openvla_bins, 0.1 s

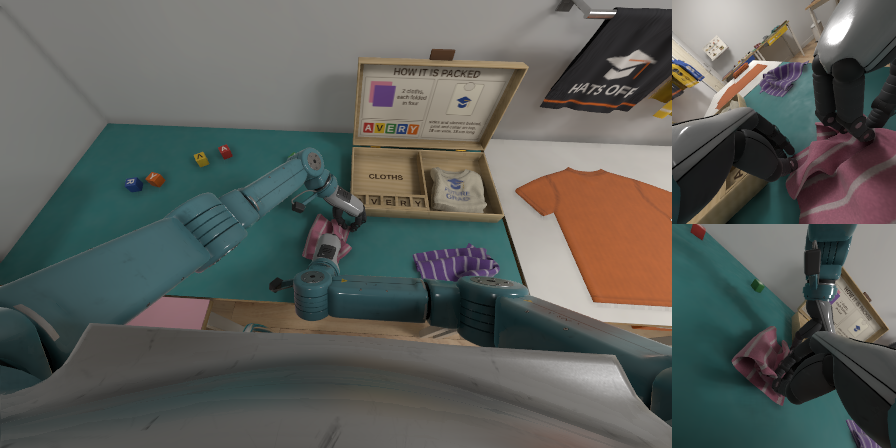R -19 84 658, 5 32 95, 24 -92 30, 0, tips 16 43 122, 21 56 124, 5 57 124. L 36 7 715, 4 59 81, -98 -13 14, 6, tips 15 -37 124, 21 -57 126, 4 -58 125. Base. Head 3 60. Camera 1419, 0 -50 -87

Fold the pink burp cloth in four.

128 128 128 128 129 129 0 128 128 128 128 128 128 128 128 128 128 128 128 128 128 128 23 128 128 128 128 128 128 128 128 128 128 128 128 128 128
